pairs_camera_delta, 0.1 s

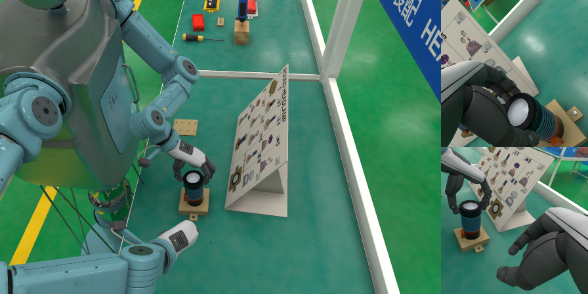R -107 207 782, -26 28 92, 85 -39 36, 12, tips 16 28 124, 15 66 125, 6 43 74. L -79 89 957, -2 67 74, -100 -5 2, 56, tips 16 -11 125, 24 -82 125, 6 -82 125. Base. Camera 904, 1 -67 -75

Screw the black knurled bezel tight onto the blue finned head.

R: position x=+0 y=+0 z=+0 grip=-1 thumb thumb_x=+0 thumb_y=+0 thumb_z=+0 index index_x=+0 index_y=+0 index_z=+0 middle middle_x=+0 middle_y=+1 middle_z=+0 | L: position x=+0 y=+0 z=+0 rotation rx=-0.1 ry=+4.0 rz=+4.5 grip=-6 thumb thumb_x=-1 thumb_y=-4 thumb_z=+0 index index_x=-1 index_y=+0 index_z=+0 middle middle_x=+0 middle_y=+5 middle_z=+0
